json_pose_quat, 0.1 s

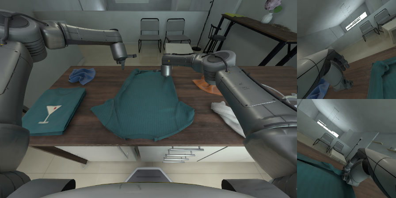R 922 -163 877, 50 -15 -85, 82 -25 52, 0, tips 16 37 134, 25 50 134, 7 53 136, -11 52 132. L 824 201 980, 28 11 -95, -89 -36 -30, 40, tips 14 -22 134, 25 -78 135, 6 -78 135, -11 -79 131. Base. Head 0 49. Camera 136 0 1377, 66 0 -75, 0 -100 0
{"right": {"position": [0.922, -0.163, 0.877], "rotation": [0.217, 0.773, 0.574, 0.160], "gripper": 0.000, "thumb": [0.016, 0.037, 0.134], "index": [0.025, 0.050, 0.134], "middle": [0.007, 0.053, 0.136], "ring": [-0.011, 0.052, 0.132]}, "left": {"position": [0.824, 0.201, 0.980], "rotation": [0.125, -0.819, 0.553, -0.086], "gripper": 0.040, "thumb": [0.014, -0.022, 0.134], "index": [0.025, -0.078, 0.135], "middle": [0.006, -0.078, 0.135], "ring": [-0.011, -0.079, 0.131]}, "base": [0.000, 0.000, 0.000], "head": [0.001, 0.849]}

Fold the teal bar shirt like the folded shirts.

{"right": {"thumb": [0.021, 0.077, 0.114], "index": [0.018, 0.029, 0.123], "middle": [0.005, 0.039, 0.128]}, "left": {"position": [0.794, 0.227, 0.996], "rotation": [0.098, -0.833, 0.541, -0.065]}, "head": [0.002, 0.849]}
